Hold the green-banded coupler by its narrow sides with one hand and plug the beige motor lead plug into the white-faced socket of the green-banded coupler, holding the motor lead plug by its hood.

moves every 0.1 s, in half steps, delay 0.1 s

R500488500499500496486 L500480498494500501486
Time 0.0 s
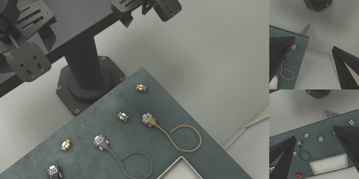C567 R450610307499600500576501565065 L505633354500600502576499565066

R512498496499492496500 L497480496490504499500
R527516492499480496500 L495480495484510498500
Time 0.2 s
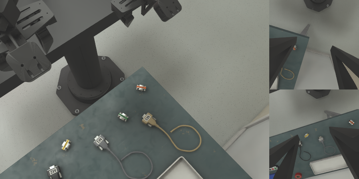C567 R450610307499600500574501567052 L505634354501600501577499564052

R555544486499462494500 L490488489475518496500
R582570480499444494500 L483494482467524495500
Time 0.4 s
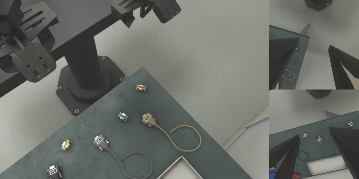C567 R454615306499600500566501575052 L504636353502600497580500560052

R598586477499430494500 L480502477463528493500
R604592477499422494500 L480510473460530492500
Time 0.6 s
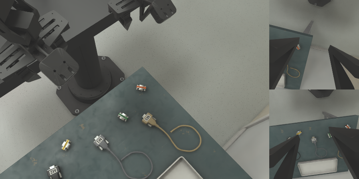C567 R460620305499600500553501585052 L503638352503599490583503556052

R604594477499418494500 L480514473460532490500
R601590475501416494500 L481514470460530488500
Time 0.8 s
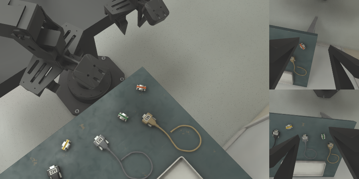C567 R467629303499600500531500595052 L502642350505598482588504548052

R597588475501416494500 L480520473461530485500
R590584479499416494500 L480532473463528483500
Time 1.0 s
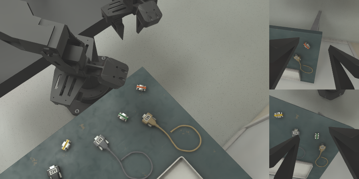C567 R476639301499600501500499600052 L500647348508595471592504539052

R584580481499414494500 L478534475465528483500
R581578484499414494500 L478528475467526485500
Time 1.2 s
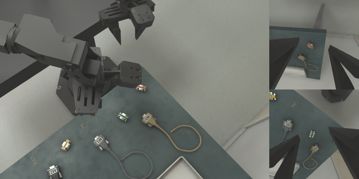C567 R481645300499600501482499598052 L499650346510593464594503533052

R575574487499412494500 L480520477472522486500
R569570488499414494500 L485516478478518487500
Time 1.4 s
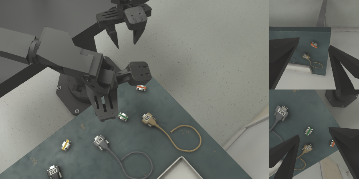C567 R488654299499600501451499587052 L497653344511588455597501526052

R559562489499416492500 L487512484484512490500
R551552490499422492500
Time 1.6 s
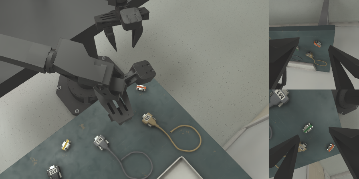C567 R491659298499600501436499577052 L496655343512587452597500523052

R543542492499438492500 L495496495
R537532492499456494500
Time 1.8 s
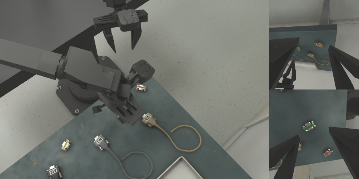C567 R494664298500600501421500561052 L496655343512586451598499522052

R529518494499474494500
hold
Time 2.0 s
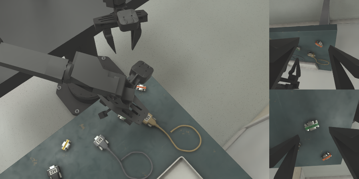C567 R496668297500600501416500554052 L496655343512586451598499522052

hold
hold
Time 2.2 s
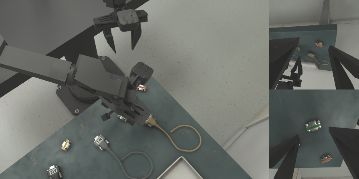C567 R496668297500600501415500552052 L496655343512586451598499522052

R512486498
R510496499495496497500
R506508499492492501500
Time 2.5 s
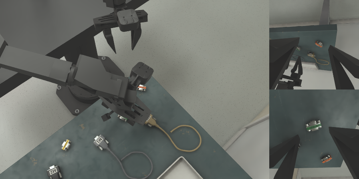C567 R496669297500600500415500552052 L496655343512586451598499522052

R504522499488488502500
R504530501488486504500
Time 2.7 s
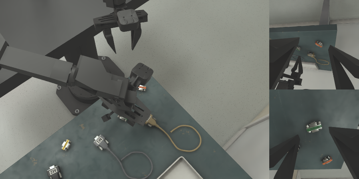C567 R496671297498600499414499550052 L496655343512586451598499522052

R506528501
R506524501
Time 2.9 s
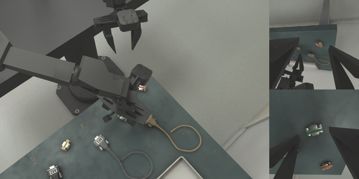C567 R496674297497600495412499547052 L496655343512586451598499522052

R508508499
hold
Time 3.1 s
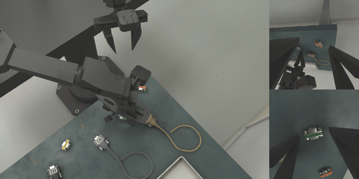C567 R496677297496600495411499546052 L496655343512586451598499522052

hold
hold
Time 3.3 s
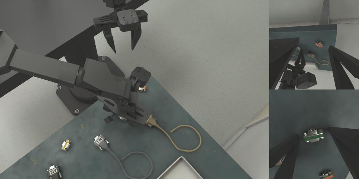C567 R496677297496600494411499546052 L496655343512586451598499522052

R508490501499500496460
R508490501499500496460
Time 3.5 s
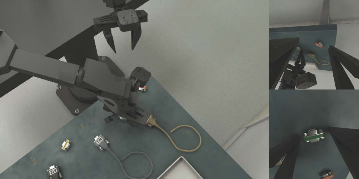C567 R496677297496600494411499546032 L496656343512586451598499522052

R508490501499500496460
R508488501499500496490
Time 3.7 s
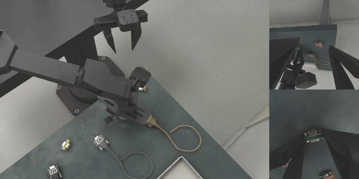C567 R496677297496600494411499546030 L496656343512586451598499522052

R510472502499502494490
R515444506499506490490
R514426512499524490500
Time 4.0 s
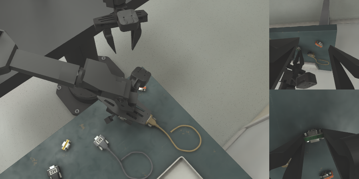C567 R495677297495600495412499548030 L496656343512586451598499522052

R509420519501552490500
R507418523500574486500
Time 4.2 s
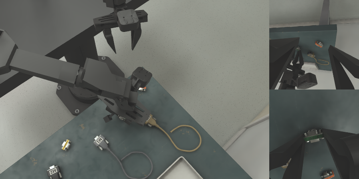C567 R495675298494600495421498562030 L496656343512586451598499522052

R510424525498584484500
R510434527498586486500
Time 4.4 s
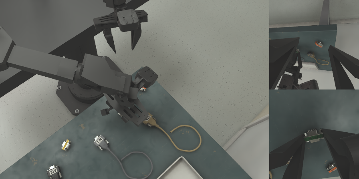C567 R495673300495600496434500575030 L496656343512586451598499522052

R514440526498588484500
R512442529498588484500
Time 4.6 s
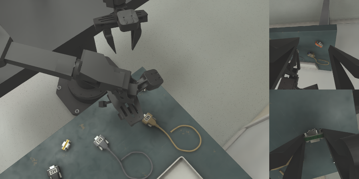C567 R495672301495600496456502590030 L496656343512586451598499522052

R512444529498588484500
R511446531498586484500
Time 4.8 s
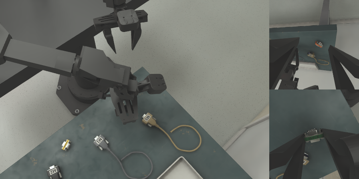C567 R495671303496600496481504598030 L496656343512586451598499522052

R509450533500586486500
R507452533500588486500
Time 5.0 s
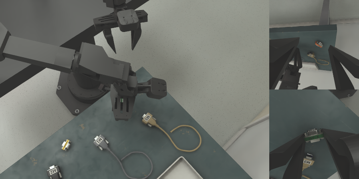C567 R495670306496600496507504600030 L496656343512586451598499522052

R507456533500588486500
R509460531498588486500
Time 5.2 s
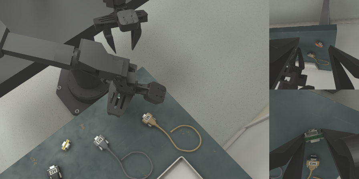C567 R494670308496600496533505594030 L496656343512586451598498522052

R508466529498586486500
R508478527498586488500
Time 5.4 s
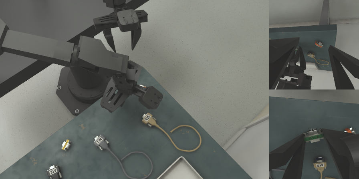C567 R494671310496600496556505583030 L496656343512586451598498522052

R505494521499588490500
R505502518499586490500
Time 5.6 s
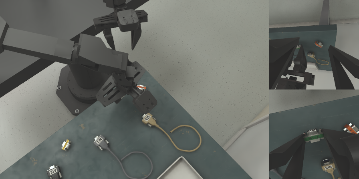C567 R494672312496600496575505565030 L496656343512586451598498522052

R504504516499580492500
R504508514501562492500
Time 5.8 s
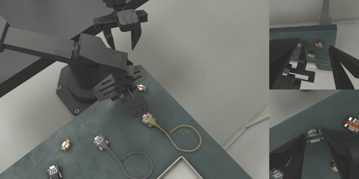C567 R493674313497600496589504545030 L496656343512586451598498522052

R506514513501536494500
R508514511
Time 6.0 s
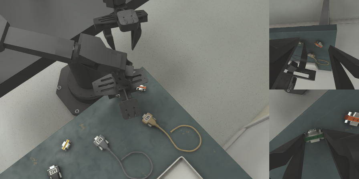C567 R493676314498600497595503531030 L496656343512586451598498522052

R507508509499504496500
hold
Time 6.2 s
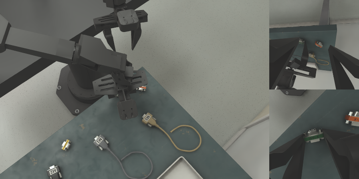C567 R494677314498600497595503530030 L496656343512586451598498522052

R505494505
R505492503500500498500
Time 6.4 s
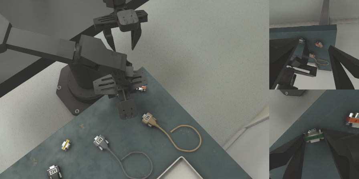C567 R494677315498600497595503530030 L496656343512586451598498522052

hold
hold
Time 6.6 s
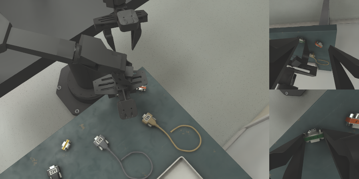C567 R494677315498600497595503530030 L496656343512586451598498522052

R504490501500500498522
hold
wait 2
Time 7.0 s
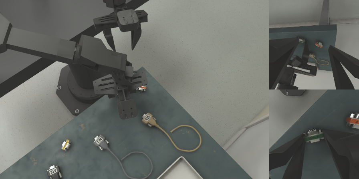C567 R494678315498600497595503530030 L496656343512586451598498522052

hold
hold
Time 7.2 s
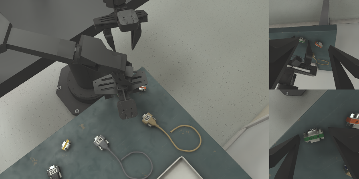C567 R494678315498600497595503530052 L496656343512586451598498522052

R510468497499500496500
R519428489499500492500
R536402472494488487500
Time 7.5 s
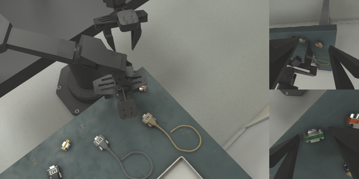C567 R493677315497600497595504530052 L496656343512586451598498522052

R556394453487466480500
R577400432478446473500
